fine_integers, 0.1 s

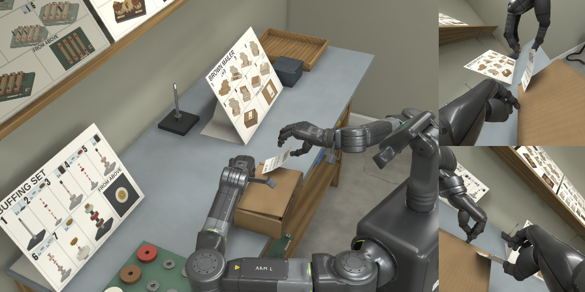R 501 -80 169, 56 16 -81, 78 25 58, 31, tips 15 23 123, 21 70 126, 4 70 125, -13 70 121, -27 73 109. L 548 46 89, 21 -29 -93, -55 75 -36, 0, tips 15 -63 113, 25 -47 124, 3 -47 123, -12 -51 122, -27 -53 109. Base. Camera -270 856 1177, 59 -50 -64, -67 -74 -4
50082,-8028,16861,15902,21629,6813,3124,1454,2328,12338,2124,6950,12558,425,6955,12536,-1277,6985,12142,-2739,7253,10943,54825,4576,8880,-9327,28321,-5270,0,1469,-6261,11270,2499,-4653,12402,292,-4657,12299,-1221,-5111,12160,-2729,-5320,10949,0,0,0

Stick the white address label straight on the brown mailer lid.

52846,-12254,17800,15999,22273,6477,3186,1344,2272,12399,2120,6947,12575,429,6875,12526,-1286,6994,12146,-2779,7206,10965,52440,4525,7759,-10657,27819,-4797,0,1769,-7361,10670,1999,-3353,11702,377,-4161,12043,-1220,-5119,12165,-2797,-5332,10941,-6,-1,-2
